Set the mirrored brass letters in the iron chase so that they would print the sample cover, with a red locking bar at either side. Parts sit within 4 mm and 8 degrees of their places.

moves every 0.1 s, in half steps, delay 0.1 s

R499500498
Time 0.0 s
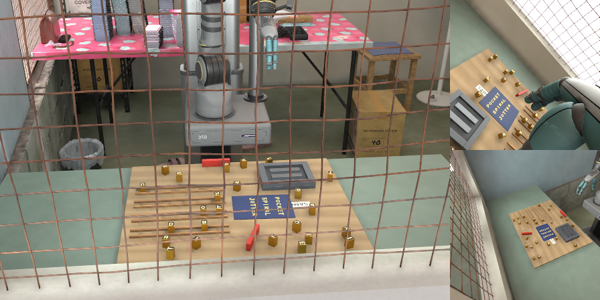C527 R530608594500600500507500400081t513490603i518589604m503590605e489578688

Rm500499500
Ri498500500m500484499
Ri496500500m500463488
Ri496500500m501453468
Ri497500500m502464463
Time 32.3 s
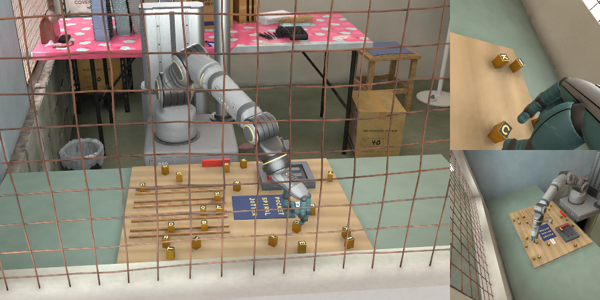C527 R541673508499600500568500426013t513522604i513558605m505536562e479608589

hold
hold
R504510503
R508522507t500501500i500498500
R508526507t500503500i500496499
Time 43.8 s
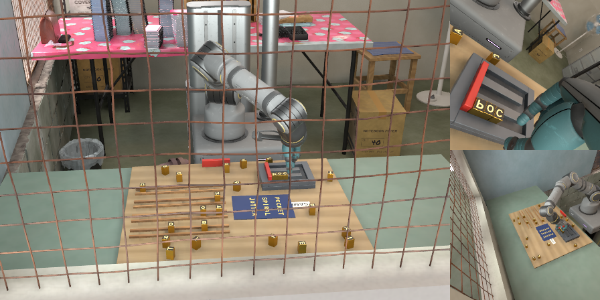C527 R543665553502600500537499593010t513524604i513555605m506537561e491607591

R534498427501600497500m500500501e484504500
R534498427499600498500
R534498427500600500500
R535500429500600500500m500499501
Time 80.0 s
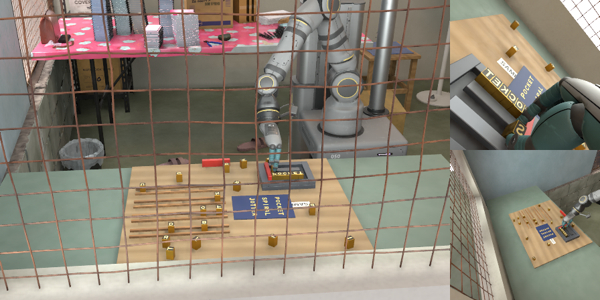C527 R533673569500600491504491400004t513527604i513551605m505538553e569583648

R494506492519502501500t501505499i501495499
R494500494t500499500i501500500
Rt500499500i500501500
R499498498t500499500i500502500
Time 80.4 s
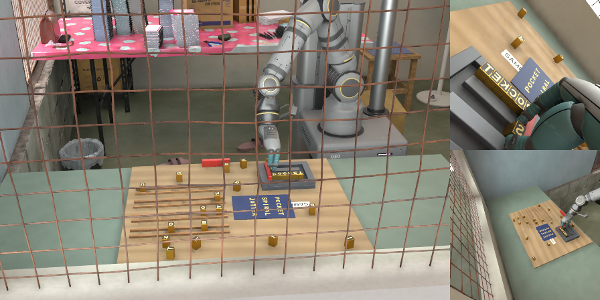C527 R532674568499600501504501400006t513526604i514552605m505538553e569584644

hold
hold
hold
hold
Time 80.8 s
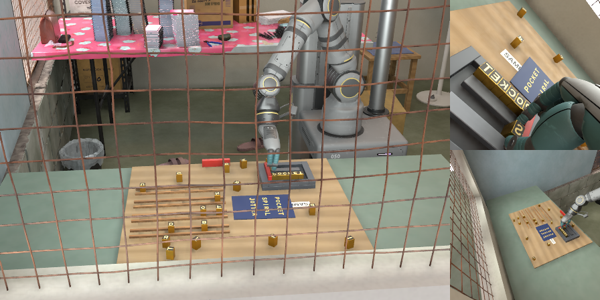C527 R532674568499600501504501400008t513525604i514553605m505538553e569584644

R502480499
R503462494
R512452475
R523456449t500497500i500503500m500499503
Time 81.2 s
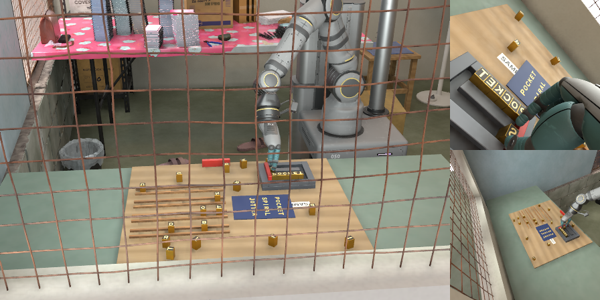C527 R532670567499600501504501400008t513525604i514553605m505538553e571583645

R540472415i499504500m500500505
R555486387m500500505
R565496367m500500505
R566502365497502499500t500499500m500499504
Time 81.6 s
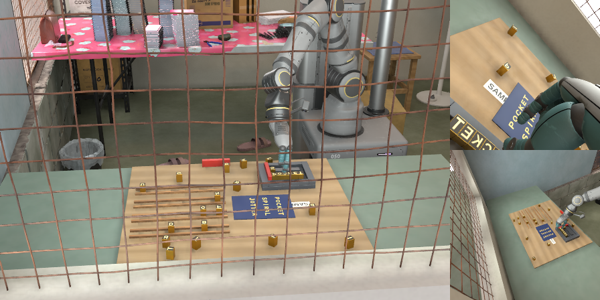C527 R539665552499600502504502400012t513522604i513557605m505537558e571583640

R559514377m500499503
R549526397m500500502
R537538426m500500502
R524542448
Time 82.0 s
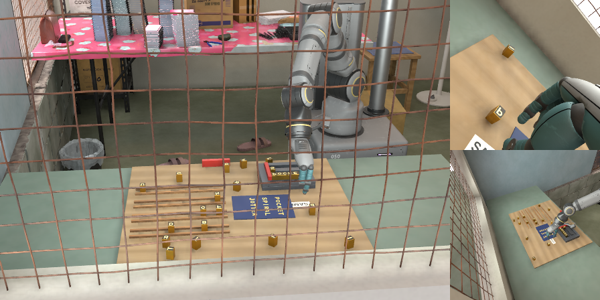C527 R549668532500600501503501400012t513522604i513557605m506536561e568589627

R513532473
hold
hold
hold
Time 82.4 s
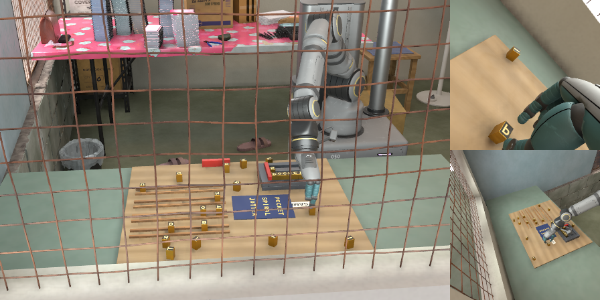C527 R552673527500600500503500400012t513522604i513557605m506536562e568593621

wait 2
R506512499499498498500
R511524499499496498500t500501500i500499500
R511526499500496500500t500502500i500497500
R506516499t500501500i500498500
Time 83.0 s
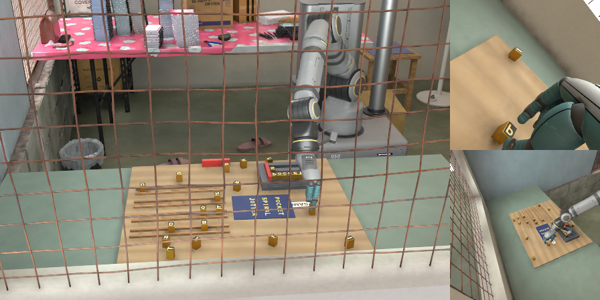C527 R553675527500600500504500400012t513522604i513557605m506536562e567593621

Rt500503500i500496500
R500504500i500495500
Rt499503500
Rt499503500i500495500
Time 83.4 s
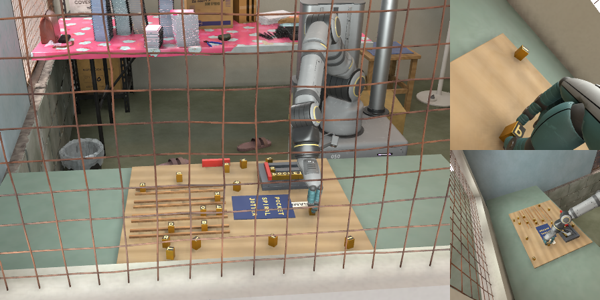C527 R553677527500600500505500400008t513524604i513553605m506536562e567594620

Rt500499501i500499500
Rt501504499i501495498m500500499
R500498500t502509497i502490496m500500497
R500492500t501513496i502488496
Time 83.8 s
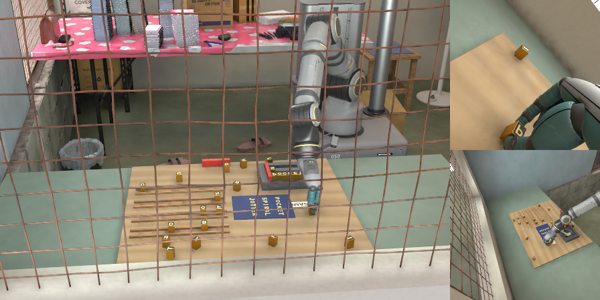C527 R553677527500600500505500400006t513525605i513551605m506536562e566594620

R500468500m500500497
R498446501500502500500t501513496i502488496m500500497
R497436506499516498500
R493442517497534499500m500500497
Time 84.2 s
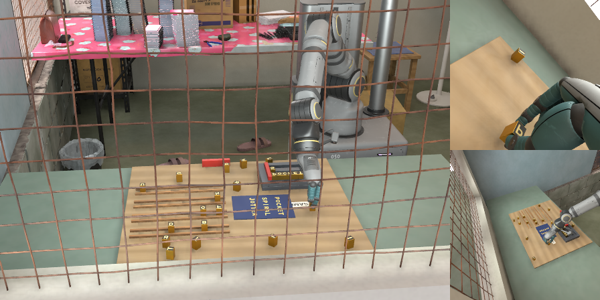C527 R553673527500600500505500400004t513526604i513549605m506536559e568592621

R490464528497560499500
R487482539497580499500
R482494543496592497500m500500498
R482496546494598497500
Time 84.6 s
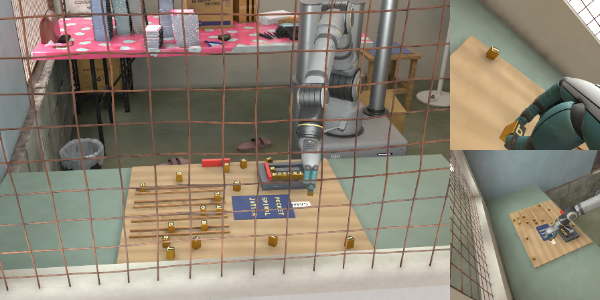C527 R552666531500600499474499403004t513526604i514550605m506537556e578587625

R479496545494598497500
R481496544494598497500t502512496m500501498
R479498545496598497500
R479500545496600497500e531506486
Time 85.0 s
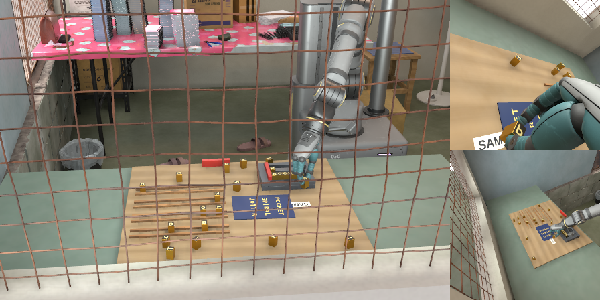C527 R549665539502600495425498434004t513526604i514550605m506537554e591584626

R479500545497600495500e521510480
R479500545496598493500
R482500546498598492500
R482500546498598492500
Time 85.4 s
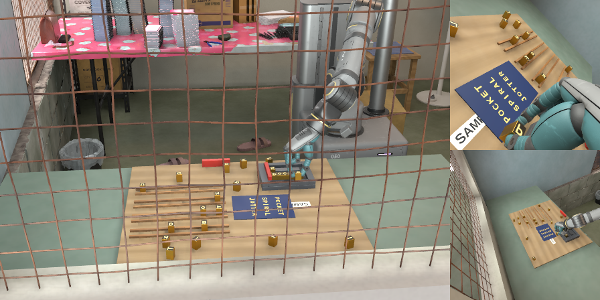C527 R545665547502600491401500488005t513526604i514550605m506538553e596586624

R482500546497598490500
R482500546496596488500
R480500547496596488500
R480500547497596486500
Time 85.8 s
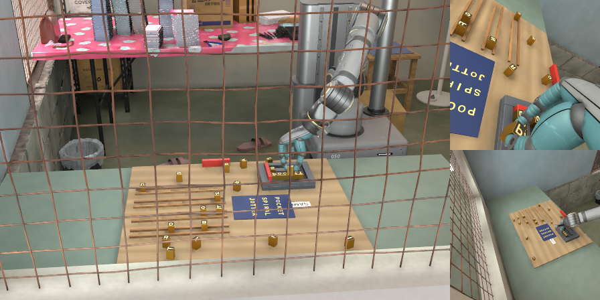C527 R542665555501599488411507546005t513526604i514550605m506538553e597589618

R482500546497596486500
R481500544497594486500
R483500541497584486500
R486502533498570488500
